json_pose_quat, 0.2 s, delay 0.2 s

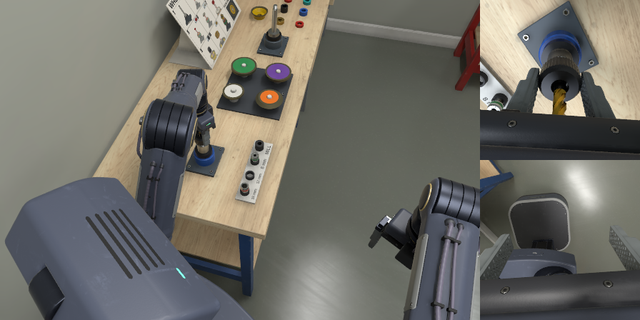R 401 -195 327, 0 0 -100, 0 -100 0, 110. L 436 449 127, 0 0 -100, 11 99 0, 45. Base. Camera 15 -172 1030, 40 42 -81, 71 -71 -3
{"right": {"position": [0.401, -0.195, 0.327], "rotation": [0.001, -1.000, 0.001, 0.001], "gripper": 0.110}, "left": {"position": [0.436, 0.449, 0.127], "rotation": [0.000, 0.057, 0.998, -0.001], "gripper": 0.045}, "base": [0.000, 0.000, 0.000]}

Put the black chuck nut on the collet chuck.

{"right": {"rotation": [0.000, -1.000, 0.001, 0.000]}, "left": {"position": [0.436, 0.449, 0.125], "rotation": [-0.001, 0.537, 0.844, -0.001], "gripper": 0.035}}
